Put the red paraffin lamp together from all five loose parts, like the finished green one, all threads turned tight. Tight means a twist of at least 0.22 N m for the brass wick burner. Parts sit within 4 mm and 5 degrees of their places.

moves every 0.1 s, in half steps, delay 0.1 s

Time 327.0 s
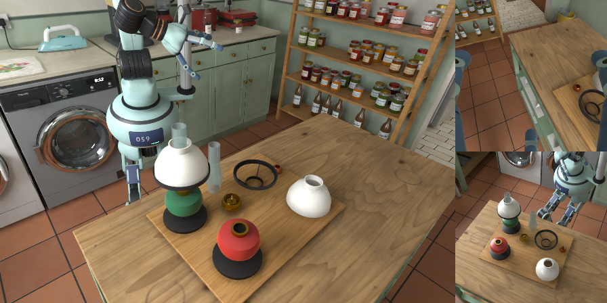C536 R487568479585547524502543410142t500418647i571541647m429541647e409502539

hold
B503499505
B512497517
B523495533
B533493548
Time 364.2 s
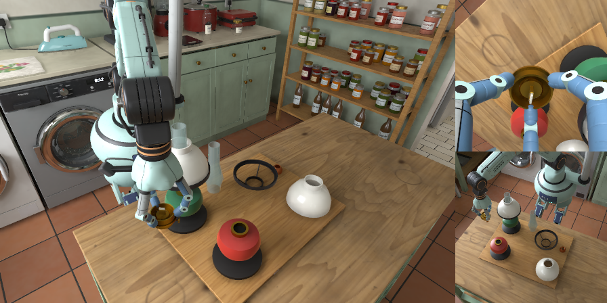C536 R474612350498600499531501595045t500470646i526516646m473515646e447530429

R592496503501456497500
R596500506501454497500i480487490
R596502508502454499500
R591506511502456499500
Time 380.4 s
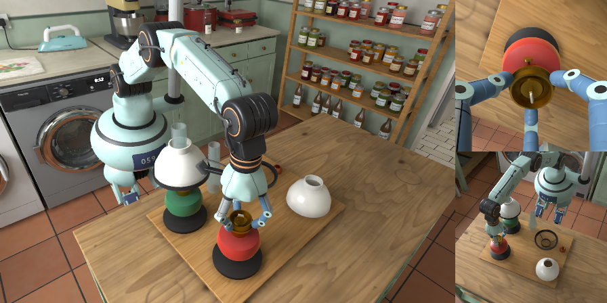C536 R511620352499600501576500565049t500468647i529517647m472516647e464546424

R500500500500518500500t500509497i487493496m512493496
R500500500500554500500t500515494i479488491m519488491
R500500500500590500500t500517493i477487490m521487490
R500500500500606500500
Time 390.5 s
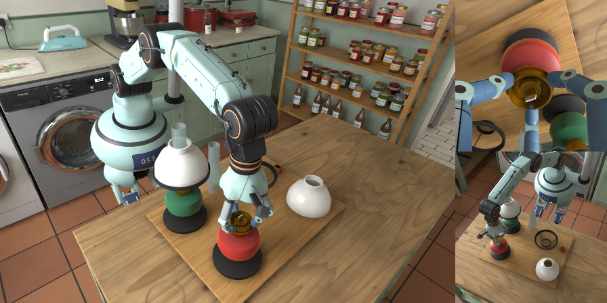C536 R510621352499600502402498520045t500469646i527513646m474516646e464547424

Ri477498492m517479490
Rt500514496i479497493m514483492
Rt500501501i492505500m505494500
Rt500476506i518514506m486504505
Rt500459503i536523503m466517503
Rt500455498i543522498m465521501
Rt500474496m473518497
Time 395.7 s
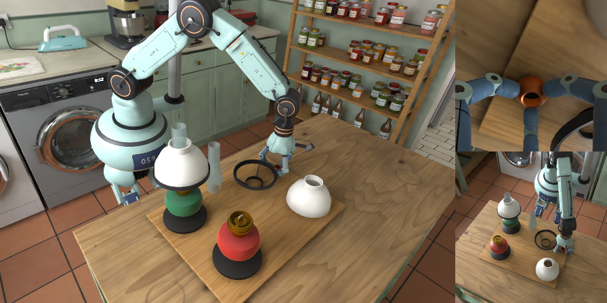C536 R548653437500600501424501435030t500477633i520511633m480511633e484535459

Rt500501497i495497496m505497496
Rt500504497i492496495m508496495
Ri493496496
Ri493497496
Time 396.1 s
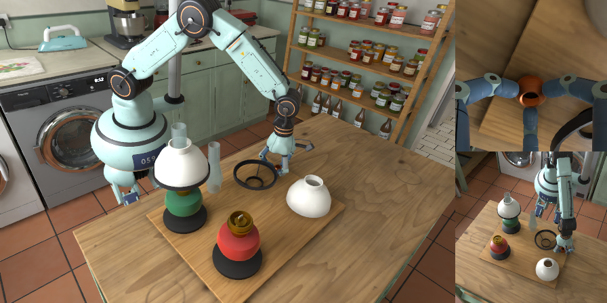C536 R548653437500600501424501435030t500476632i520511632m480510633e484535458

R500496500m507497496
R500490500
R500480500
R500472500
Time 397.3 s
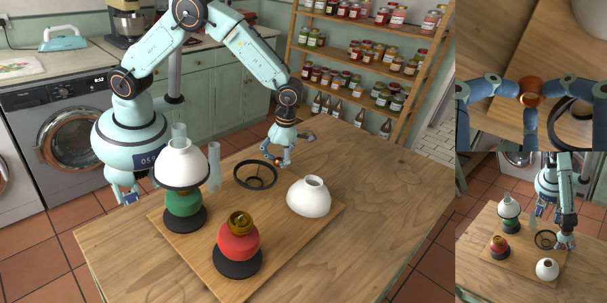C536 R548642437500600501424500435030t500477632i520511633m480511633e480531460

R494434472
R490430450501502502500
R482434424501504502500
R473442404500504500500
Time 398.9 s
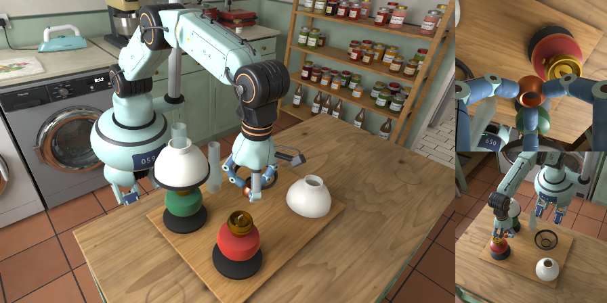C536 R514609359500600502416501446030t500476632i520511633m480510633e464541428

R481530454
R493536479
R497524495
R499508498
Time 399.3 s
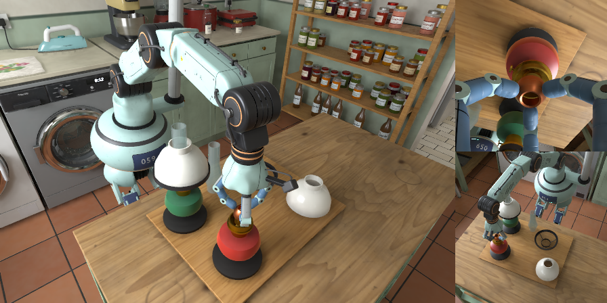C536 R511616352499600502415500447030t500476632i520511633m480510633e464547424

Ri494495496
hold
hold
R500504500
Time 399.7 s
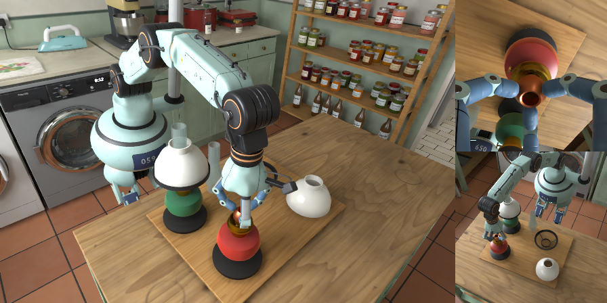C536 R511616352499600502415500447030t500476632i520511633m481510633e464547424

R500510500
R498512501
R498512501
R500510500
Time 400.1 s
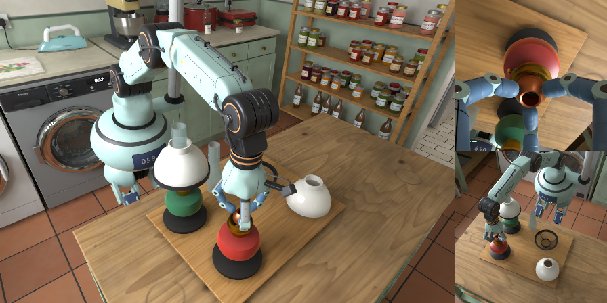C536 R511618352499600502415500447030t500476632i520510633m481510633e464547424

R500510500
R500510500
R500510500
R500510500
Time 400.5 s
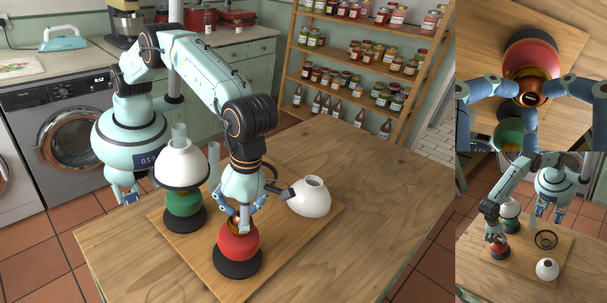C536 R511620352499600502415500447030t500476632i520510633m481510633e464547424

R500508500
hold
R500500500
hold
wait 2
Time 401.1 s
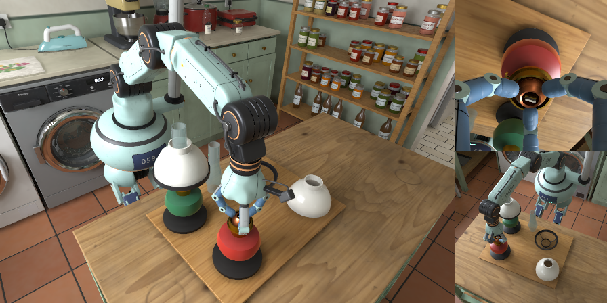C536 R511621352499600502415500447030t500476633i520510632m480510632e464547424

hold
Rm506495496
Rt500503498i496497497m504497497
R500498500t500501500i499499500m501499500
R500494500t500498500i501501500m499501500
R500482500t500496500i503502500m497502500
R501472502t500493500i506504500m493504500
R502464504t500491505i516510512m484510512
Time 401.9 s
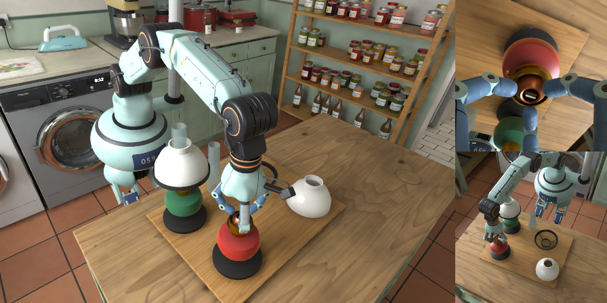C536 R511618352499600502415500447037t500472633i523512632m478512633e464547424

R505462511502498499500t500481513i521513513m479513513
R513468527503492496500t500469512i530518510m470518510
R518478544505490496500t500464507i532519504m468519504
R522488556505488497500t500469503i523514502m476514502
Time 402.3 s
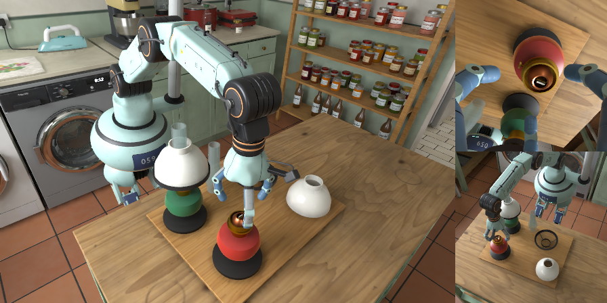C536 R513611358501600503418503443109t500439647i555532647m445531647e463542427

R522500562505486497500t500479499i516509499m484510499
R523510569505488496500i507504499
R523518578504488494500t500495499
R522526589502488495500t500499500
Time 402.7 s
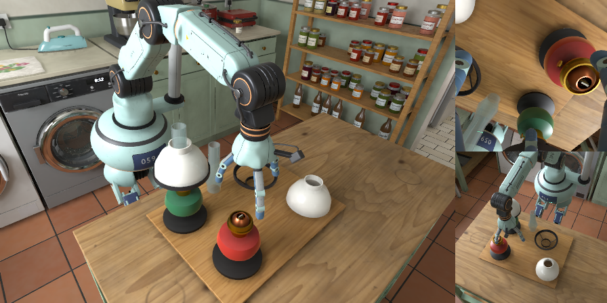C536 R518613373504600507424507435142t500418646i571541646m430541646e463533436

R523534602499488498500
R521536607497488499500
R517536607496488500500
R518534609496486502500
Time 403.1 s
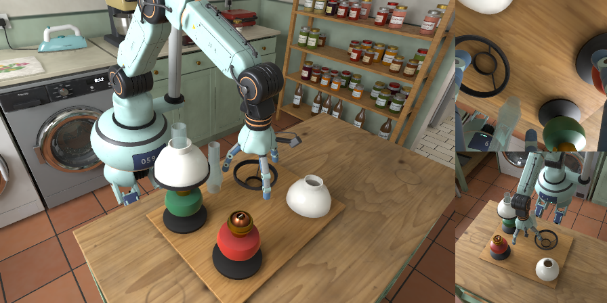C536 R523620396504600505431506428142t500418647i571541646m429541646e461523448

R519534606495484504500
R520540599496484506500
R517546583498486505500
R511546548501492502500
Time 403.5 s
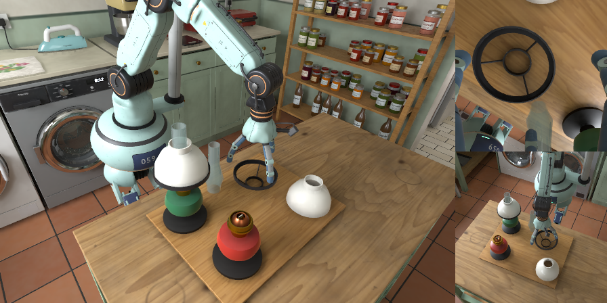C536 R527629417500600501439501421142t500418647i571541646m429541646e464520456

R505540520501496502500
R503524505
hold
hold
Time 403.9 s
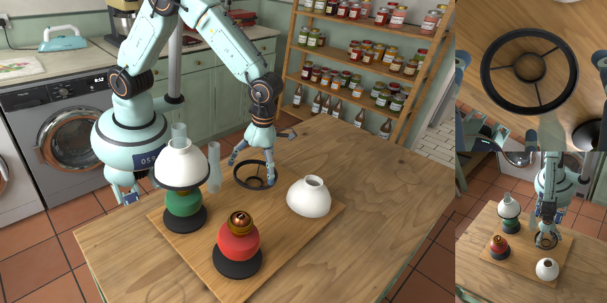C536 R527635420499600502441501419142t500418647i571541646m429541646e466522455

R498516501
R496534502502498499500
R496540502
R498532501
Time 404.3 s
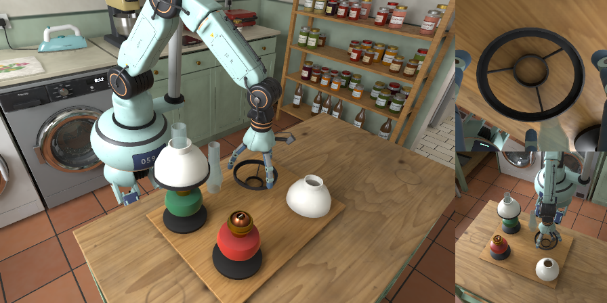C536 R527640420499600503441502419142t500418647i571541646m429541646e468524454

R501518502
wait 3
Rt500505500i495497500m505497500
hold
Rt500505500i495498500m504497500
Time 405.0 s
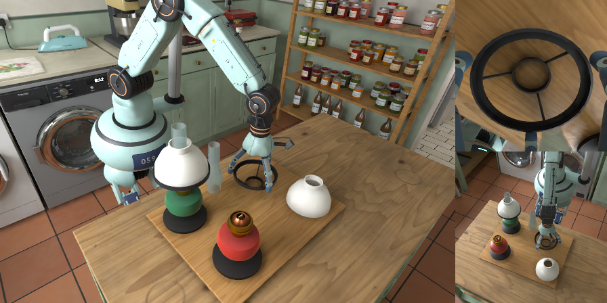C536 R527643421499600502442502419139t500423647i567538646m433539646e469525454

Rt500504500i500501500m500500501
Rt500502501i495497502m505497502
Rt500504502i490493503m511494503
Rt500506502i487492503m514492503
Rt500507502m512494503
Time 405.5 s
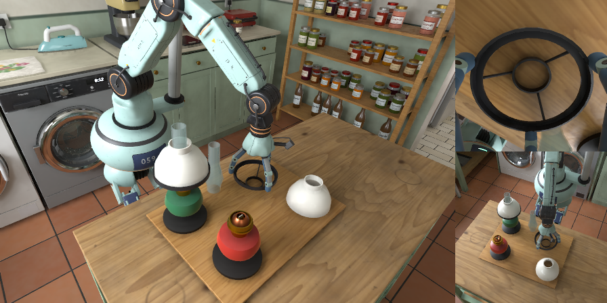C536 R527643421499600502442502419136t500423647i566537647m434537647e469525454

R500498500i488495503
R500492500
R500484500
R500476500
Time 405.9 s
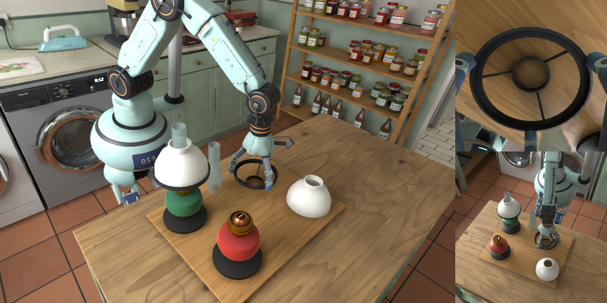C536 R527641421499600502442502419136t500424647i566537647m434537647e468524454

R500470500
R500466500
R500472500
R500486500
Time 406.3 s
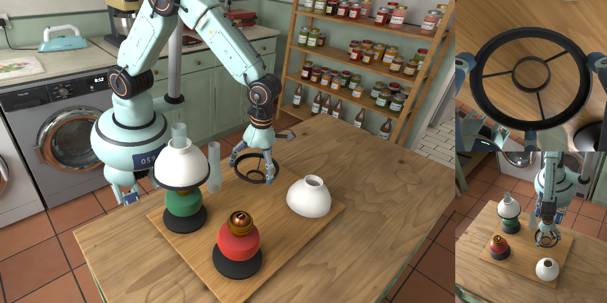C536 R527635421500600502442502419136t500424647i566537647m434537647e465522456

R499496498
hold
hold
R501478488
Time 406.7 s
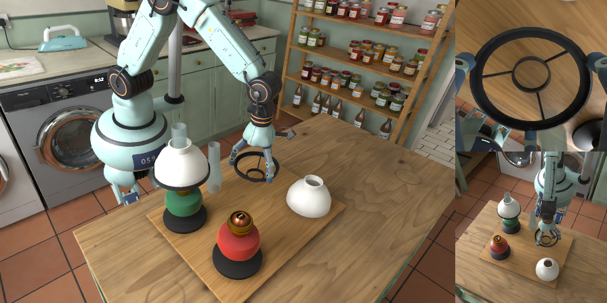C536 R527634420499600502442502419136t500424647i566537647m434537647e465521456

R501454473500498500500
R499442454500496500500
R495442438500496500500
R493440424502496499500
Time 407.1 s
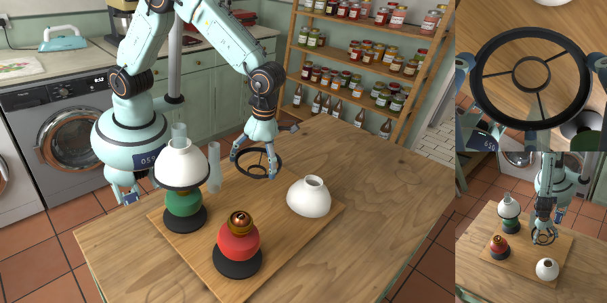C536 R526623411500600502443502418136t500424647i566537647m434537647e463521454

R488440417502496499500
R481442412500494500500
R476442410i488495503m512496503
R471446410498496501500
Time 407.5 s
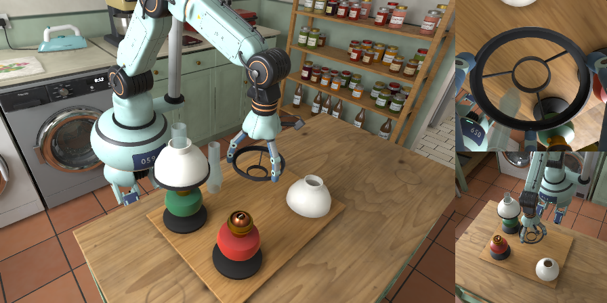C536 R523610392500600504446503416136t500424647i566537647m434537647e461523447

R468454413498494501500
R467460414
R468466413498496501500
R471476414498494501500
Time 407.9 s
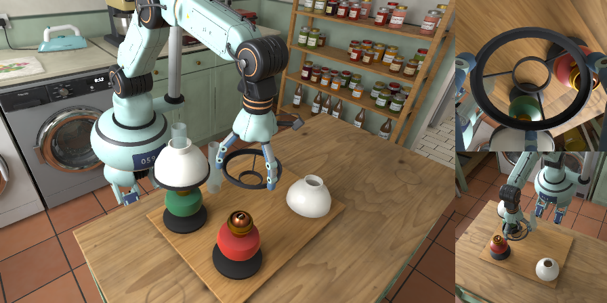C536 R516600373500600503449503414136t500424647i566537647m434538647e461530438

R474486415500494500500
R479502417500494500500
R486518427498494501500
R491534453498496501500
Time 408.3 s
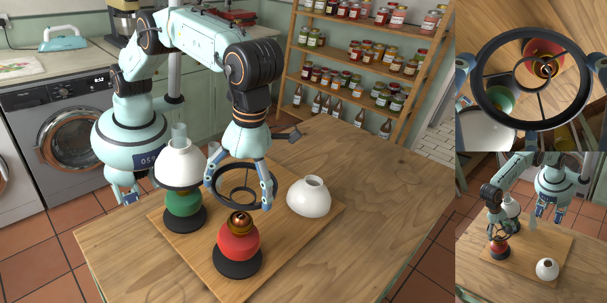C536 R511600355500600504454503411136t500424647i566537647m434538647e463544425

R497540479
R499524494
R500508500
hold
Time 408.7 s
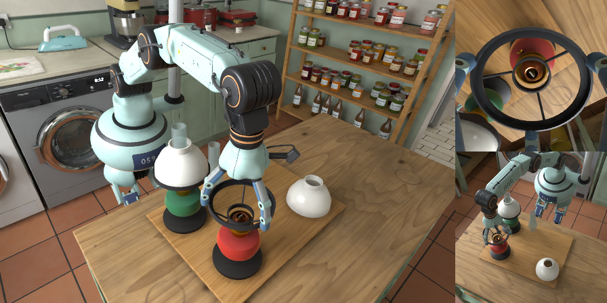C536 R510606352500600503454503411136t500424647i566537647m434538647e463547423

hold
hold
R502504499
R502508499
R502508499
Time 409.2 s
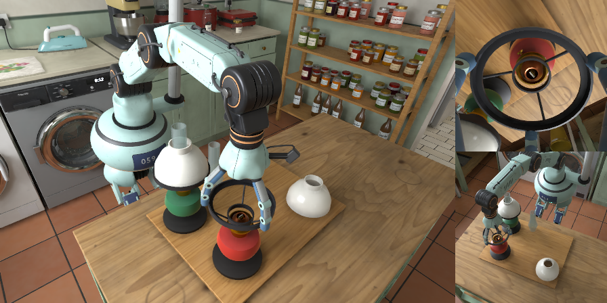C536 R511607352500600503454503411136t500424647i566537647m434538647e463547423

R500508500i487495503
R500510500
R500510500
R500510500
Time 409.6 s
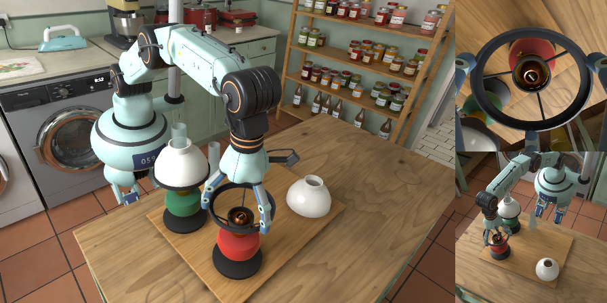C536 R511609352500600503454503411136t500424647i566538647m434538647e463547423

R500510500
R500510500
R500510500
hold
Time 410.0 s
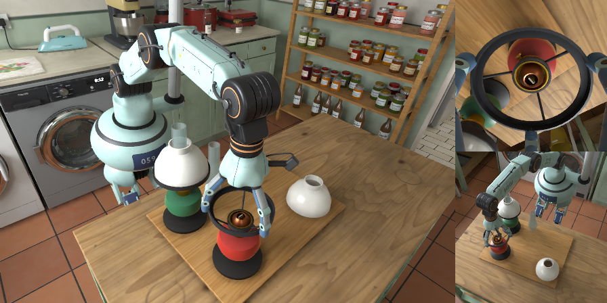C536 R511611352500600503454503411136t500424647i566538647m434538647e463547423

R500500500
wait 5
Ri486495503
Rt500505501i488496503m510496502
Rt500501501i494498503m505498502
Rt500497500i501501501m499501501
Rt500496500i504503500m496503500
Rt500495499i504502499m496502499
hold
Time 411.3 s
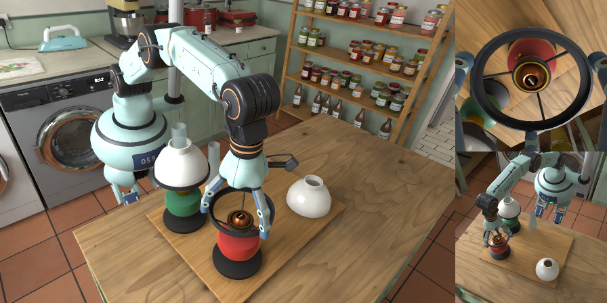C536 R511611352500600503454503411142t500419647i570540647m430540647e463547423

hold
hold
R500484500
R501466502
R501452506
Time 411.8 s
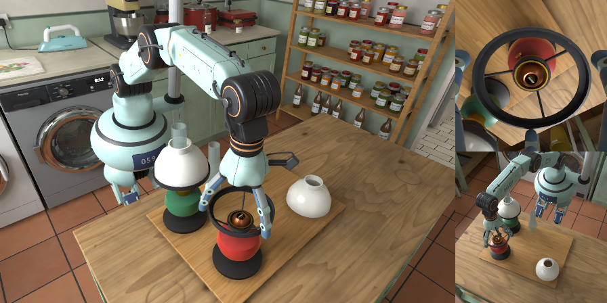C536 R511607352500600503454503411142t500418647i571541646m429541646e463547423

R502442514499498498500
R505428540496500491500
R507418567495502485500
R505424595493502481500
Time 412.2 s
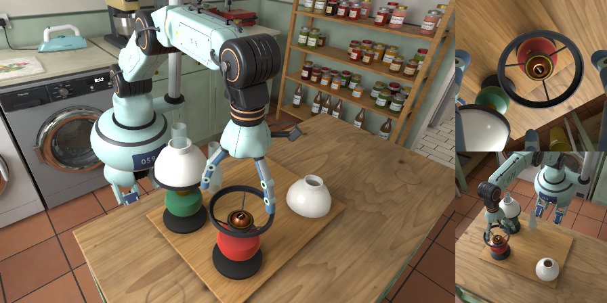C536 R512592360506600500454503411142t500418647i571541646m429541646e459534432

R502444607493502479500
R496468614492504477500
R488490612493504479500
R481508606493504479500
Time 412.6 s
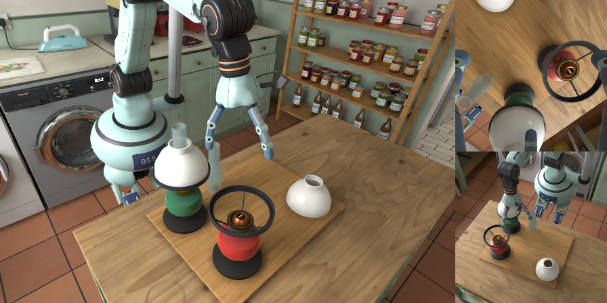C536 R512585385522597493453504412142t500418647i571541646m429541646e445511457

R474522596493502481500
R468532588493500481500
R460540580493500481500
R451550569492500482500
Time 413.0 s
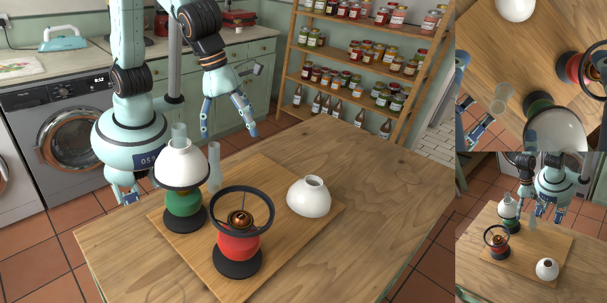C536 R506591404537592486452506412142t500418647i571541646m429541646e430503476

R444554555492498482500
R444548537491496485500
R449538519490496489500
R458532504492496493500
